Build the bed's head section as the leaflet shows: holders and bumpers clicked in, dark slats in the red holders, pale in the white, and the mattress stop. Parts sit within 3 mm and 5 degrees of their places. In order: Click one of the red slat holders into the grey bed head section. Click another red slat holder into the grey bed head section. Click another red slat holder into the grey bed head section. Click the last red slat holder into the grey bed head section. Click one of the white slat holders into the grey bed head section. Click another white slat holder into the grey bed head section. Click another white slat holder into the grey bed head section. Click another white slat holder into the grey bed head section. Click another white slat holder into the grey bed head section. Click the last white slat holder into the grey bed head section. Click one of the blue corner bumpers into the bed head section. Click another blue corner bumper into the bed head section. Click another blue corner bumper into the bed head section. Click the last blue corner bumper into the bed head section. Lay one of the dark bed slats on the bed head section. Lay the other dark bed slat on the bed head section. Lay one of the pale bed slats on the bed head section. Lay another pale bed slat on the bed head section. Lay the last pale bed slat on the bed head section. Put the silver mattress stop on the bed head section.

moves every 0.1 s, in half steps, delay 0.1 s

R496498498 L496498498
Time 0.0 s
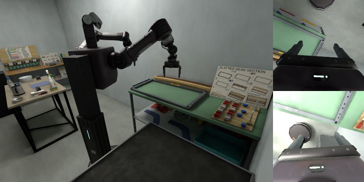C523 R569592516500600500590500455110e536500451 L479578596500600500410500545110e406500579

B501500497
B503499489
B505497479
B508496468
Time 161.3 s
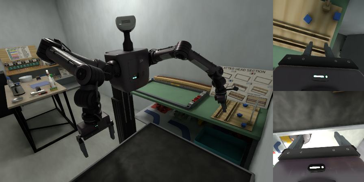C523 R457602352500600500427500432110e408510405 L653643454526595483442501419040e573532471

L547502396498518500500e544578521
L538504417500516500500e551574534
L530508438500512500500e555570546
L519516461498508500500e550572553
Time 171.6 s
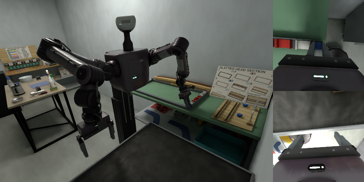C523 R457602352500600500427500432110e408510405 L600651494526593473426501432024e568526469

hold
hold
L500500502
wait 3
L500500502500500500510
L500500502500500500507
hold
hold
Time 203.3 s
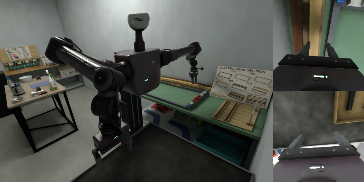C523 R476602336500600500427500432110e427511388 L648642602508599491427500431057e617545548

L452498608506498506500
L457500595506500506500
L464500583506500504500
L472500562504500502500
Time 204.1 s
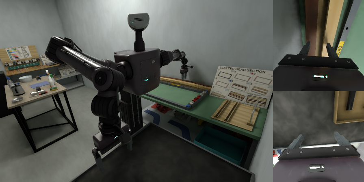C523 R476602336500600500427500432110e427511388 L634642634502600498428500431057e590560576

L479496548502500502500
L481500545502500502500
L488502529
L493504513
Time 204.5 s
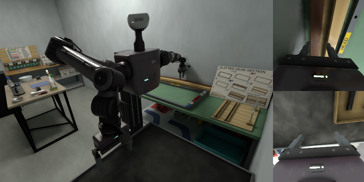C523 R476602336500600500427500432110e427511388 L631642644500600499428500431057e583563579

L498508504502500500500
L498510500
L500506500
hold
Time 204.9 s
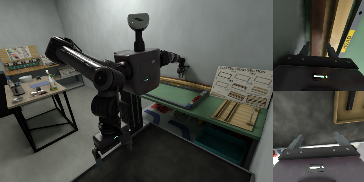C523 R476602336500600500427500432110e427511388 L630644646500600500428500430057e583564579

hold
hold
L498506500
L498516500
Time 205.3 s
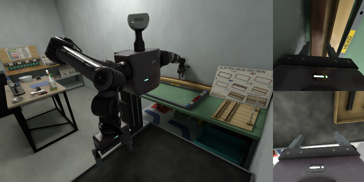C523 R476602336500600500427500432110e427511388 L630644646500600500428500430057e583564579

L498522500
L498520500500500500460
L498514500500500500460
L498506500500500500460
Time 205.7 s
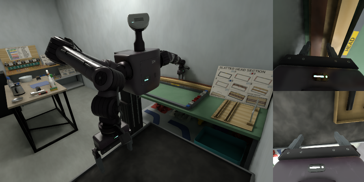C523 R477602336500600500427500432110e427511388 L630649646500600500428500430057e584565579

hold
hold
L496498500500500500460
hold
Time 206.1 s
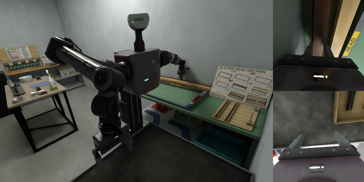C523 R477602336500600500427500432110e427511388 L630649646500600500428500430038e584566578

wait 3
L498488500
L498476498
L496460496
L492450495
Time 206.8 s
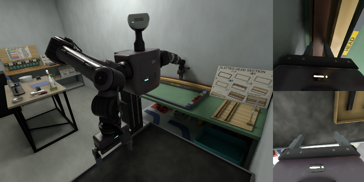C523 R477602336500600500427500432110e427511388 L630647646500600500428500430038e584565579

L485460487502502500500
L476478478e522460494
L467490466496502500500e554448474
L461492465496500500500e583458450
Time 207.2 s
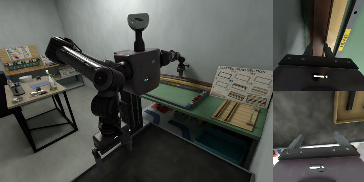C523 R476602336500600500427500432110e427511388 L627640643500600501427501431038e585559579

L462490469500498502500
L464490471
L457496463
L440498450
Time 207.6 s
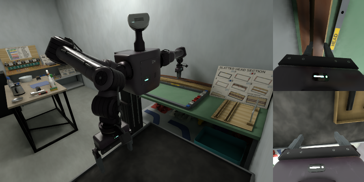C523 R477602336500600500427500432110e427510388 L620639636500600500428500431038e602552567

L427498435
L418498426e549494434
L412498420500500502500e538478441
Re500496500 L410498416e525464454
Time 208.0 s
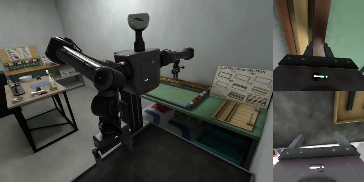C523 R477602336500600500427500432110e427511388 L605639622500600500427500431038e614552552

L408500416498500500500e514454469
L410502416e507460479
L414500422498500502500
L429500435
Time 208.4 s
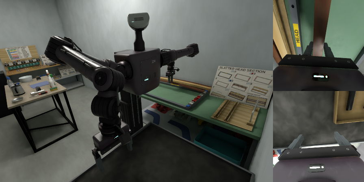C523 R476602336500600500427500432110e427510388 L586638604501600501427501432038e618544544

L444500450
L461502465
L476502480
L487506493
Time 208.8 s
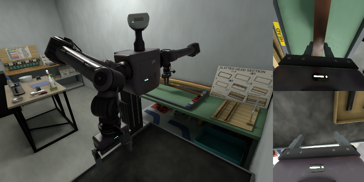C523 R476602335500600500427500432110e427510388 L574638592500600501427500432038e619543542

L496510498
L500512500
L498512502
L498508502
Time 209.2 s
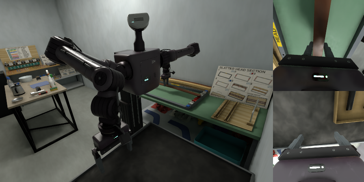C523 R476602336500600500427500432110e427510388 L572641591500600500427500432038e619544543

L498502500
hold
hold
hold
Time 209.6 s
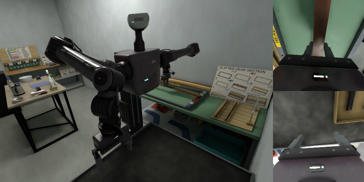C523 R476602336500600500427500432110e427510388 L572642591500600500427500432038e619544543

L500500502
L500504502
L498508500
L498510500
L498510502
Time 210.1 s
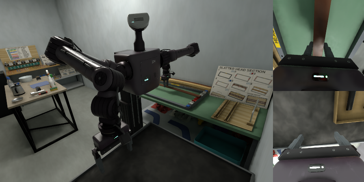C523 R476602336500600500427500432110e427510388 L572644591500600500427500432038e619544544

L498508502
L498508500
L498508500
L498508502
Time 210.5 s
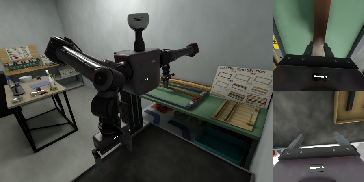C523 R476602336500600500427500432110e427510388 L572646591500600500427500432038e618544545

L498508500
L498508500
L498506502
hold
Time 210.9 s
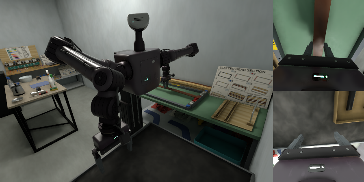C523 R476602336500600500427500432110e427510388 L572647591500600500427500432038e618544546

L498498502
hold
hold
hold
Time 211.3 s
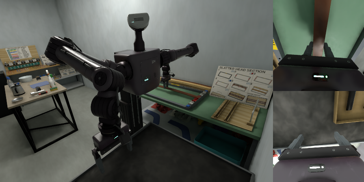C523 R476602336500600500427500432110e427510388 L572647591500600500427500432038e618544546

hold
hold
L498500500500500500510
hold
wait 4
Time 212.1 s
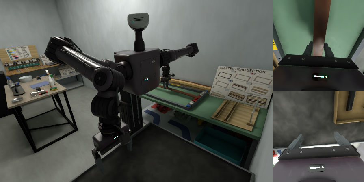C523 R476602336500600500427500432110e427510388 L572647591500600500427500432046e618544546

L500494502
L500484502
L500478502
L500476502
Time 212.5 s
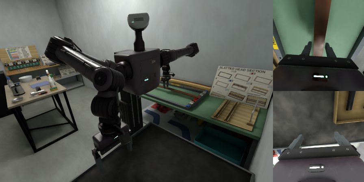C523 R476602336500600500427500432110e427510388 L572646591500600500427500432048e618544545

L507480512500500500509
L522490524
L539498541
L558500556
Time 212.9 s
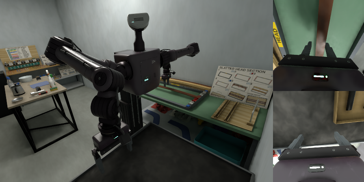C523 R476602335500600500427500432110e427510388 L575642594500600500427500432048e619544544

L573500571
L584500582
L589500588500498500500
L591498590
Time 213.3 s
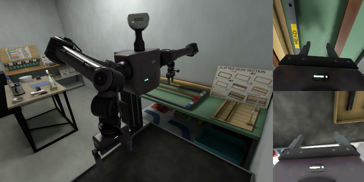C523 R476602336500600500427500432110e427510388 L591642609499600499427499432057e617544547

L586498584
L576500575502500498500
L569500569
L550498551502498498500
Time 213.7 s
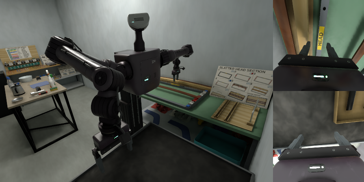C523 R476602336500600500427500432110e427510388 L610642627499600499427499431057e610548559

L526498528
L515498517
L513498515
L511498515
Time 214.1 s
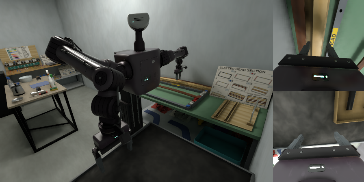C523 R476602336500600500427500432110e428510388 L619642635499600500428499431057e603552566

L511500515
L513500515
L513504511
L510514503496502502500e448522532
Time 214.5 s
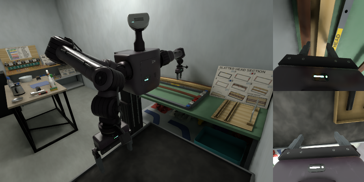C523 R476602336500600500427500432110e427510388 L622642638500600500428500431057e597555571

L513506507498502500500e435526541
L516486529504500498500
L518486531504498498500
L522490528502498498500
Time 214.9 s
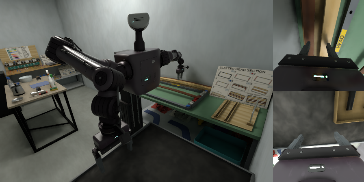C523 R476602336500600500427500432110e428510388 L625643641499600500427500431057e586560578

L522496521
L515500511498500500500
L508504505
L504508504
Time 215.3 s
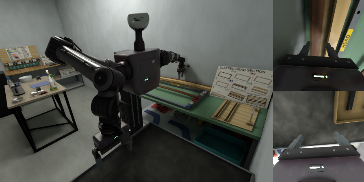C523 R476602336500600500427500432110e428510388 L629642645499600500428500430057e583563579

L500510502
L498506500
hold
hold
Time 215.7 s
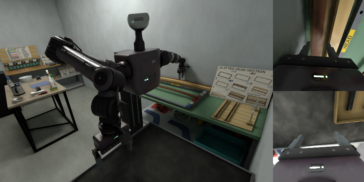C523 R476602336500600500427500432110e428510388 L630644646499600500428500430057e584564579

hold
L498512500
L498526500
L498530500
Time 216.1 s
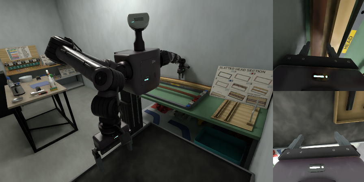C523 R476602336500600500427500432110e428510388 L630647646500600500428500431057e584565579

L498528500500500500460
L498520500500500500460
L498508500500500500460
L498500500502500500460
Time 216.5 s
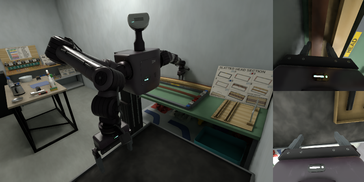C523 R477602336500600500427500432110e428510388 L630652646499600500428499431040e585566578

L498500500502500498460
hold
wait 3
L498500500500500500500
hold
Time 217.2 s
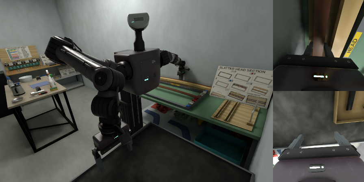C523 R476602336500600500427500432110e428510388 L630652646500600500428500431038e585566578

hold
L498490500
L496476500
L496456498
L492442495
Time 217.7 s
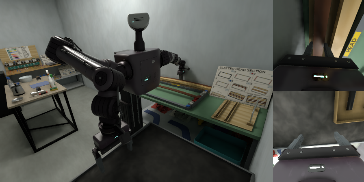C523 R477602336500600500427500432110e428510388 L630650646500600500428500431038e585565578

L483452487
L474472478
L472484470498502500500
L467490464
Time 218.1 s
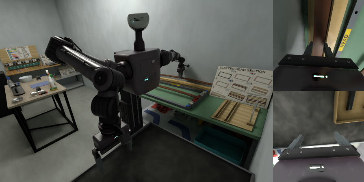C523 R476602336500600500427500432110e428510388 L627641643500600501428501431038e585559579

L461490465
L460488469502498502500
L455494465
L442498452
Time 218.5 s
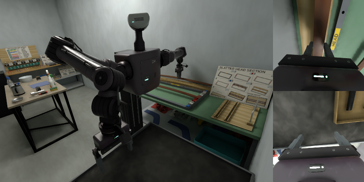C523 R477602336500600500427500432110e428510388 L619639635500600500428500431038e606552564

L429498439
L419498428e547496432
Re500500500 L412498418500500502500e538476441
Re502500500 L408498414e527462452
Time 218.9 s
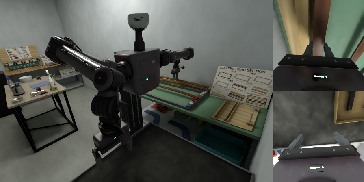C523 R477602336500600500427500432110e427510388 L606639623500600501428501431038e614552553

L406498415e517458463
L406500415498500500500e512468471
L408502414e507474481
L408502416498500502500e503480490
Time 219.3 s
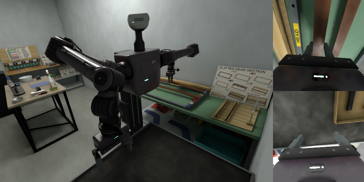C523 R476602336500600500427500432110e427510388 L586639604501600502427502432038e619545544

L412500418
L423500427
L438500442
L455500459
